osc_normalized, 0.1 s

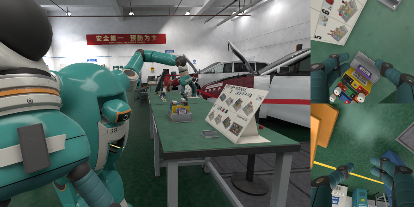R 470 -483 204, 35 -14 -93, 41 91 1, 31, tips 0 -25 146, 12 23 147, -12 23 147. L 308 555 201, 21 23 -95, -47 -83 -31, 50, tips 0 34 145, 12 -33 147, -12 -32 147. Base. Camera 588 -543 378, -43 88 -19, 90 44 -3

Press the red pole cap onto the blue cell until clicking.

[0.000, 0.000, 0.000, 0.000, 0.000, 0.000, 0.50, 0.000, 0.000, 0.000, 0.000, 0.000, 0.000, 0.000, 0.000, 0.000, 0.000, 0.000, 0.000, 0.000, 0.000, 0.000, 0.21, 0.000, 0.000, 0.000, 0.000, 0.000, 0.000, 0.000, 0.000, 0.000, 0.012, -0.019, 0.017]
